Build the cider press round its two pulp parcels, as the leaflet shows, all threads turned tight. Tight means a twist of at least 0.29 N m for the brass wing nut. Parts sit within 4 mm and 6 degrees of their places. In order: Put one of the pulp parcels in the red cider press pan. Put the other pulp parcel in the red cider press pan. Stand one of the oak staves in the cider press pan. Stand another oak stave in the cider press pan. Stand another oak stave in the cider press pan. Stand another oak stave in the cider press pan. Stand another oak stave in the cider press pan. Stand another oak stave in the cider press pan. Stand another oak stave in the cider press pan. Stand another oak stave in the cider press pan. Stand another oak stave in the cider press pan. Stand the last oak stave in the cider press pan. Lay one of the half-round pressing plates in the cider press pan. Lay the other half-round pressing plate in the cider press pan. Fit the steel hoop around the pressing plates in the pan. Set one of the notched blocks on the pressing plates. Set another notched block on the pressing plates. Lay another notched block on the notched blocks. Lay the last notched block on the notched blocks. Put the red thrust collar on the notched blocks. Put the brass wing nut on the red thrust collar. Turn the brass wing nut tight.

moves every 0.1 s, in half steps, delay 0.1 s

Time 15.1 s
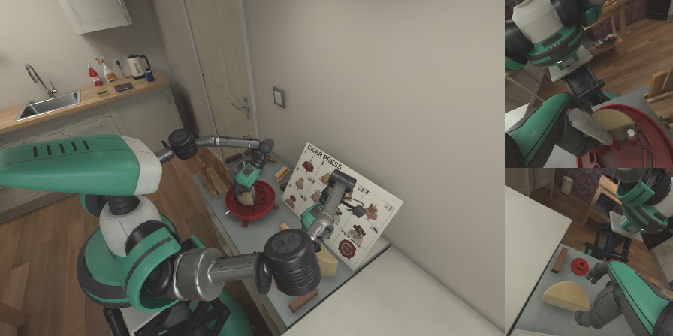C540 R535672359511599492406508466062t515508624i524586625m506585625r490540566l479539559e508607308 L471669422489598517576497565033t515479624i524428625m505433625r490457556l478459551e418618439

L500510503
Lt503471491m500510497
hold
hold
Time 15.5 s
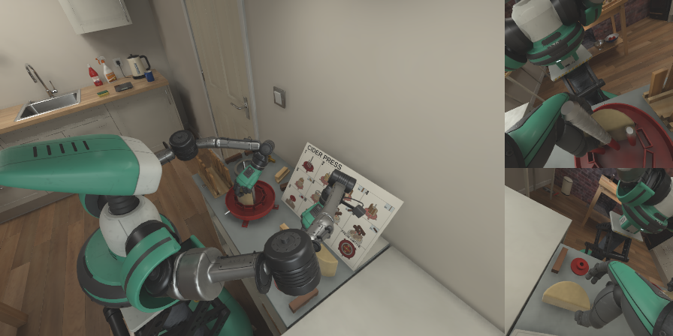C540 R535672359511599492406508466062t515508624i524586625m506585625r490540566l479539559e508607308 L472670423488598516576498565033t515479624i524428625m506433625r490457556l478459551e419619439

hold
R498520499 L498500499t502479495i498512497m500507498
R497542500498502499500t500503500i500497500m500497500 Lt501494499i500504499m500502499
R497552500t500508500i500492500m500492500 Lt500501500i500499500m500499500
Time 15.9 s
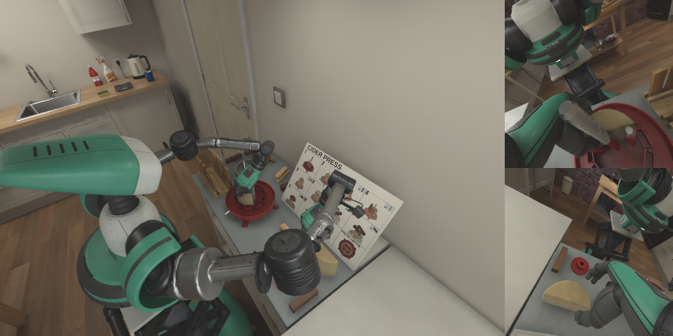C540 R535674359511599492406508466062t515509624i524586625m506585625r490540566l479539559e508607308 L471671423489598516576498565034t515479624i524428625m506433625r490457556l478459551e418619439

R500542500t500512500i500488500m500488500e507528498 L501500498t500501500i500498500m500498500
R500526500t500511500i500488500m500488500 Lt500501500i500498500m500498500
Rt500510500i500488500m500488500 L498498499t500501500i500497500m500497500
R500500500t500499500i500495500m500499500 L498484499t500502500e503486497
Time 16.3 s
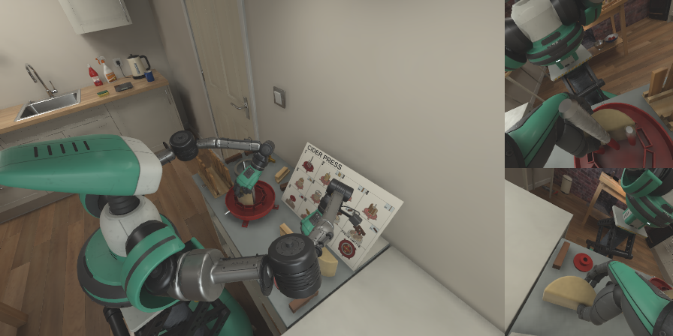C540 R535682359512599491406508467039t515519625i524574626m506572625r490540566l479539559e509612309 L472671423488598516576498565039t515482625i524425625m506431625r490457556l478459551e419619439

Rt501508498i499495498m500498498r500500498l500500499 L500474500i500499500e501474493
R500502500t502520495i498491497m500494496r500500497l500500497 L500468500i500502500e501470493
Rt502529492i498487497m500490496 L500474500t500499500m500497500r500501502l500501502e500476494
Rt502526493i499486497r500500497 L498484499t500498500r500502506l501502505e503486497
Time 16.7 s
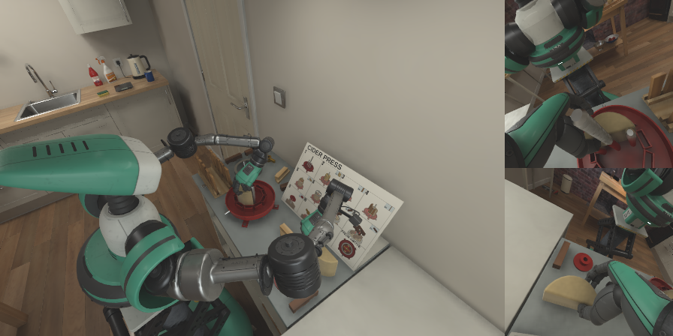C540 R535682359512599491406508467035t515521624i524573625m506568624r490540564l479539557e509612309 L472666423489598516576498565042t515483625i524425625m506429625r490457556l478459551e419615438

Rt503527492i499483496m500489497r500500497l501501498 Lr500501504e501494498
Rl501501498 Lr500502504
Rr500500497l501501498 L500498500t500499500r500501505l500500502
Rl500500498
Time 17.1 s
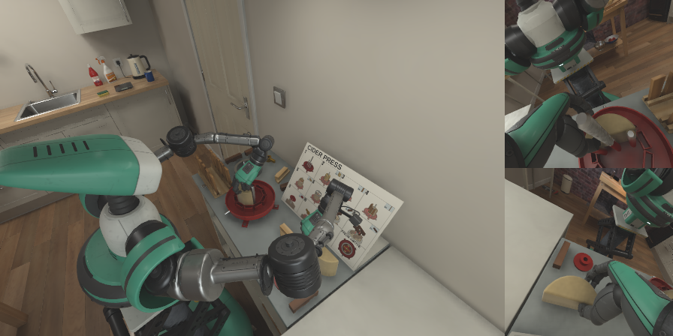C540 R535682360512599491406508467034t515522624i525573625m507568624r490540561l479540555e509612309 L472665423488598516576498565041t515481625i524426625m506426625r490460561l479461555e418614437

Rr500501497l500500498 Lr500499503l500500502
R499496502 L498498496500496500500t500497500i500503500m500502500r500500502l501500503
R496472505500496500500r500501498l500501498 L488492477500480500500t500494500i500505500m500504500
R494450510500488500500 L476484454498460499500i500505500m500504500
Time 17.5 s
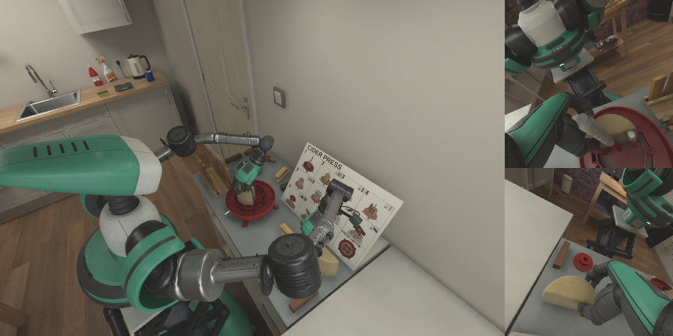C540 R535682359512599491406508467034t515522624i525573625m507568624r490541558l479541553e509612309 L471665422488598516574498567038t515480625i524427625m506427625r490460566l479461558e418614438

R484444528501466498500r500501498 L461474438498442496500t500495500i500505500m501504500l500500501e447474552
R472454545503444497500 L452470430497430495500t500499500i500501500m501501500e431464559
R465462557504428498500 L444470436497422495500t500493498i499504499m500503499r500500499l500500499e413472568
R464464561504424498500t504527492r499501499 L442470448495420496500t500498500i500502500m500502500r500499500l501500500e403490570
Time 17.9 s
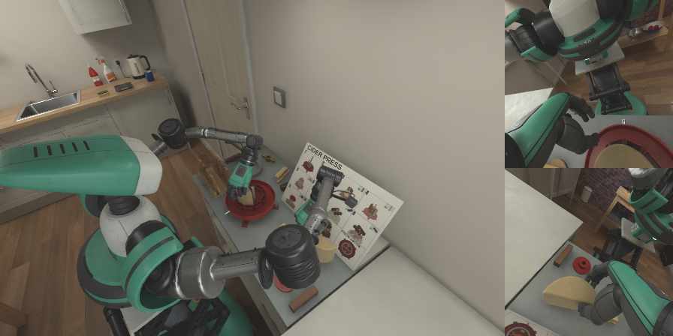C540 R532672366514599496419510443034t515522624i525573625m506568624r490542556l478541551e509608312 L464660409485598509542498591028t515475625i524432625m507431625r490460566l479461560e409609446

R464470561504422498500 L441472468495420496500t500494499i499503500m500502500e392498568
R464472561504422498500 L441474486497422495500t501487497i499507499m500506499r500499498l500500498e380490558
R465472560504424498500 L439478506500422494500t500499500i500501500m500501500r500501500l500500501e369480546
R464470561504424498500 L440482525502422494500t500505501i501498500l500500501e362476532
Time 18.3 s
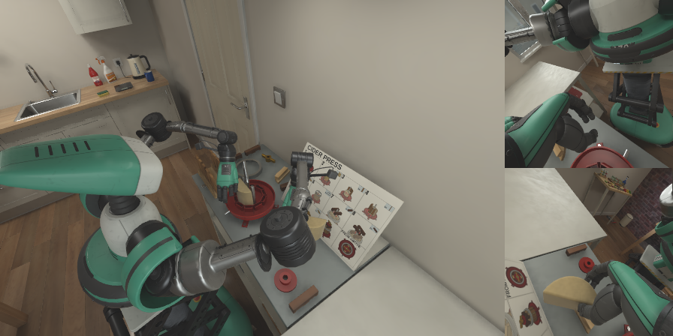C540 R525667379514599507460512409034t515522624i525573625m506568624r490542556l478541551e507603320 L453655403486599500490498599013t516465623i523437625m506435624r490459565l479461558e389607459

R464474561504424498500 L437486549502422494500i501496501r500500501e349490523
R464476561506424500500 L436486572502422494500m500499501e342500510
R464480561506424500500 L438492591504422495500
R463478565506424500500 L444494605504422495500
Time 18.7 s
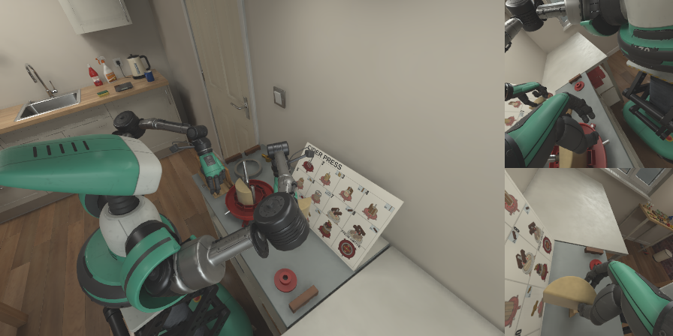C540 R517663391508598516511515402034t515522624i525573625m506568624r490542556l478541551e505599326 L440652413491600495440499580024t515472624i524434626m506434625r490460566l479461560e359604464

R459480573504424501500 L454500606504422495500
R455484577505424504500 L468506602504424495500
R451488582503422505500 L485514598505424497500
R451494582503422505500e486492535 L501520598507422498500
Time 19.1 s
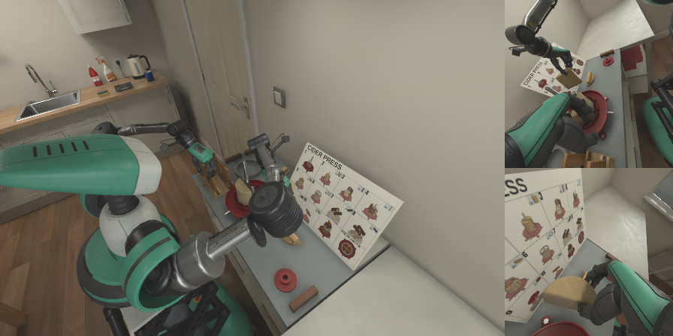C540 R508659406496598521559519421034t515522624i525573625m506568624r490542556l478541551e502597332 L433653433498600494408501538024t515473624i524434626m506434625r490460566l479461560e333612460

R451498579503424505500e487496534 L518526599507422501500
R455502575503424505500e490502531 L532530598509422502500
R460504568505424507500e496508520 L547538593509424502500e542478515
R467502564505422507500 L555540584508426499500e557464517
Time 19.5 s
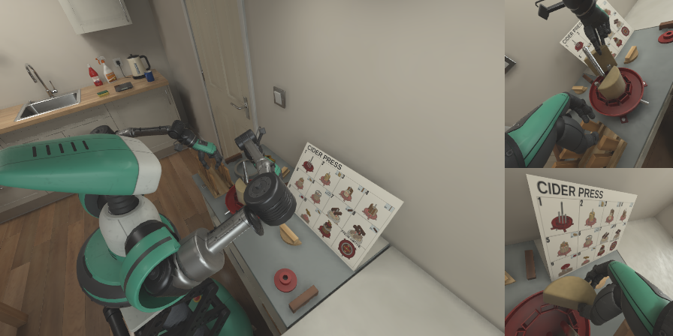C540 R498660422483597516590522463034t515522624i525573625m507568624r490542556l478541551e500597340 L436659452500600496401500486024t515473624i524434626m506434626r490460566l479461560e328615459

R471498565505424504500 L555534565508438499500e567464517
R475498566503426503500 L545526546508452499500
R486494554503430503500t505527492i497483496r500501500 L528514526506474500500
R494494532500440503500 L511506512
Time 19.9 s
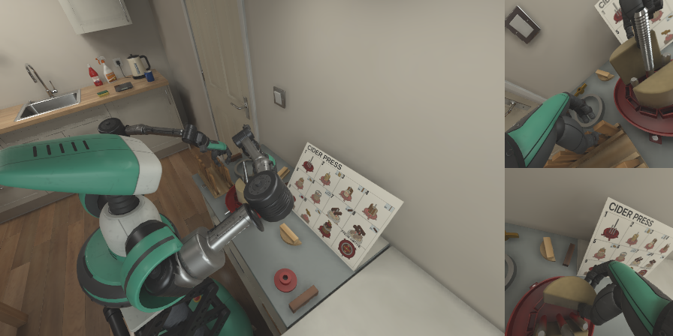C540 R492660433475597507597525507034t515522624i525573625m507568624r490542556l478541551e499599344 L445664463501600499413500452024t515473624i524434626m506434626r490460566l479461560e340609462

R489500504502462501500
R478508486502482501500
R480506486
R492500494502500501500
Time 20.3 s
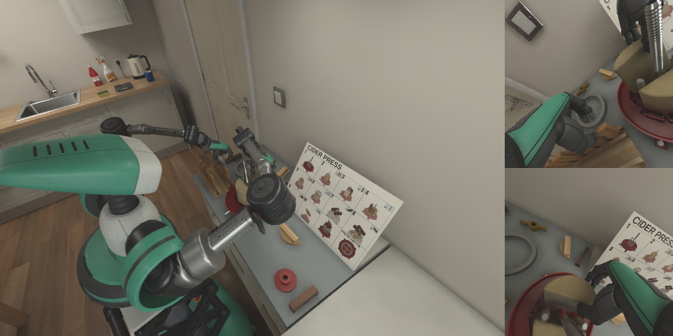C540 R488661435473596499590526536034t517521624i524573625m506568624r490543556l478541551e500601343 L447665465501600501415501448024t515473624i524434626m506434626r490460566l479461560e342609462

Rt502527492
R500498500
hold
hold
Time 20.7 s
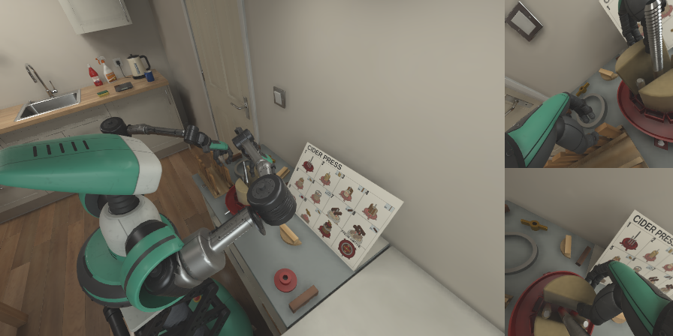C540 R488661435473596499590526536034t517521624i524573625m506568624r490543556l478541551e500601343 L447665465501600501415501448024t515473624i524434626m506434626r490460566l479461560e342609462

hold
Rt501527492
R498496499
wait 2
R500496497
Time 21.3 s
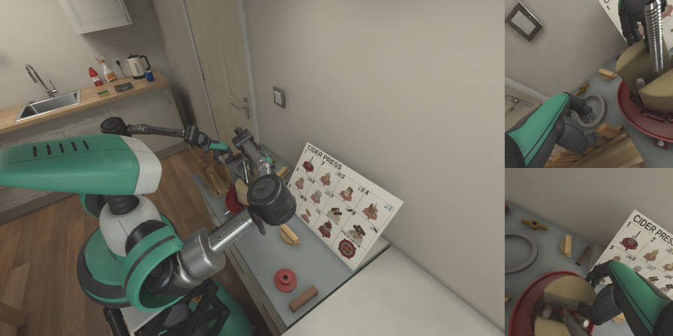C540 R488661435473596499590526535034t516522624i524573625m506568624r490543556l478541551e500601343 L447665465501600501415501448024t515473624i524434626m506434626r490460566l479461560e342609462

hold
hold
hold
R497500497
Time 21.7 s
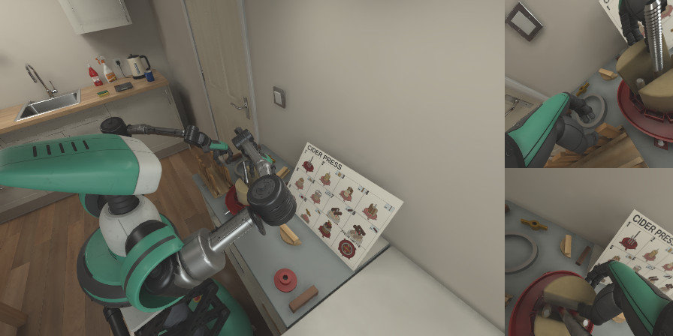C540 R488661434473596499590526535034t516522624i524573625m506568624r490543556l478541551e501601343 L447665465501600501415501448024t515473624i524434626m506434626r490460566l479461560e342609462

R495504496500500497500
R495508493501498496500
R494508492501498496500
R495508493
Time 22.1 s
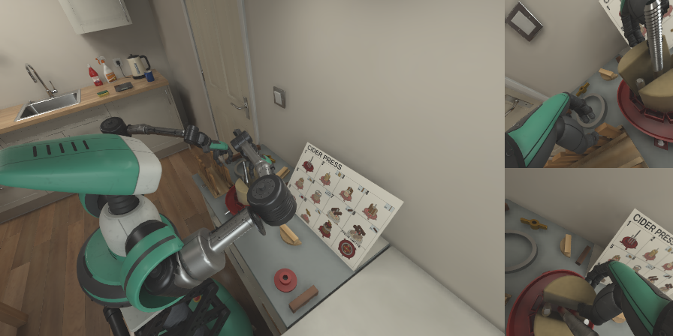C540 R487662434474597499590524536034t516522624i524573625m506568624r490543556l478541551e501601343 L447665465501600501415501448024t515473624i524434626m506434626r490460566l479461560e342609462

R497508497501500498500
R498510499
R498510499500500500500t501527492
R498508499502500501500
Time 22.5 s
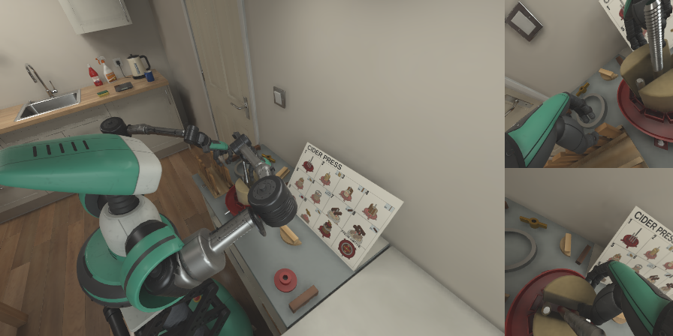C540 R487665433476597500591522536034t516522624i524573625m506568624r490543556l478541551e501601342 L447665465501600501415501448024t515473624i524434626m506434626r490460566l479461560e342609462

R498506499505500504500
R498504496509500502500
R494504492514500499500
R491502489515498495500
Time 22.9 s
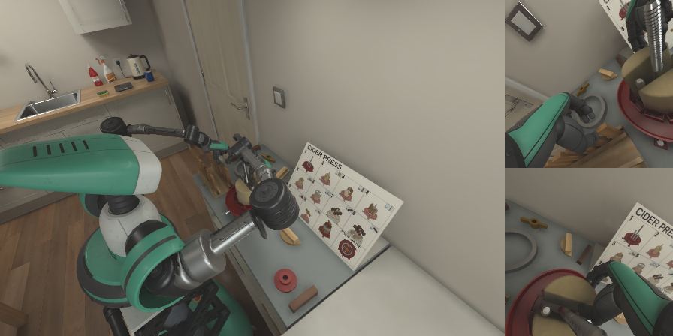C540 R487666433475597502590522536034t516522624i524573625m506568624r490543556l478541551e502602341 L447665465501600501415501448024t515473624i524434626m506434626r490460566l479461560e342609462

R489502488512498492500
R491504489509500492500
R492506491508500494500
R495508493507498495500
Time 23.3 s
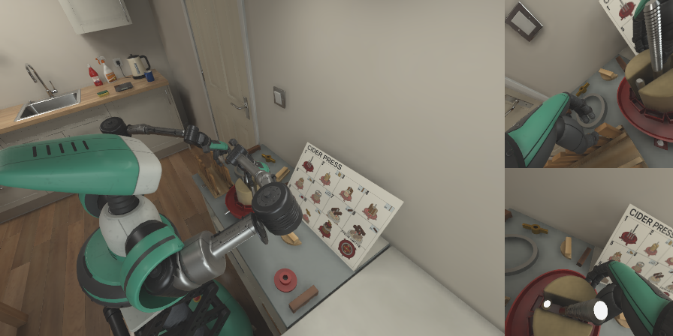C540 R486668431481597512591513538034t516521624i523573625m506568624r490543556l478541551e503602337 L447665465501600501415501448024t515473624i524434626m506434626r490460566l479461560e342609462

R495508496505498494500e498496499
R495510496504500495500e496492502
R494510498503500497500e499498502
R496510499501500498500
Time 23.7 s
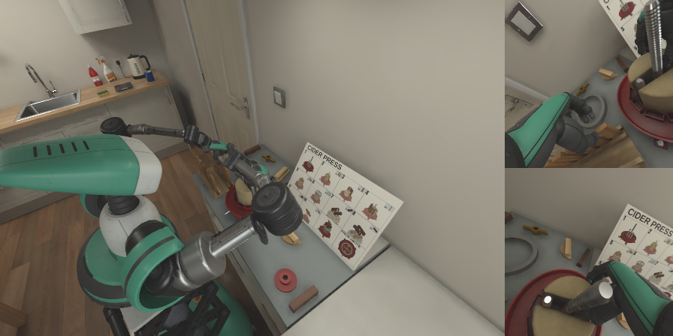C540 R485670430484598515592509539034t515522624i523573625m506568624r490543556l478541551e503601336 L447665465501600501415501448024t515473624i524434626m506434626r490460566l479461560e342609463

R497510497501500498500
R497508497
hold
hold
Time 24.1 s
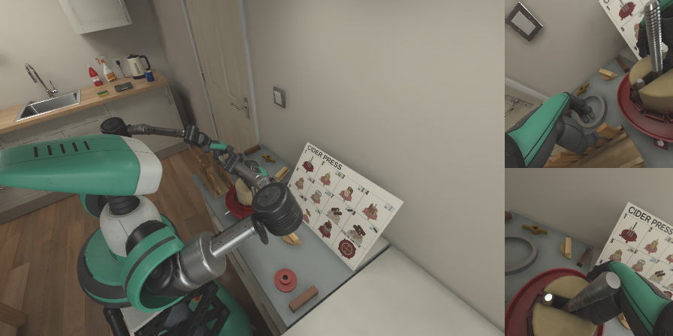C540 R485672430486598516592507539034t515522624i523573625m506568624r490543556l478541551e503602337 L447665465501600501415501448024t515473624i524434626m506434626r490460566l479461560e342609463

hold
hold
R498504499t500514497i500492498m500494498 L501518493499498502500
Rt499500500i499500500m500499500 L503538490t500497500i500504500m500503500
Rt500499500i500501500m500501500 L503548490t500494500i500506500m500506500
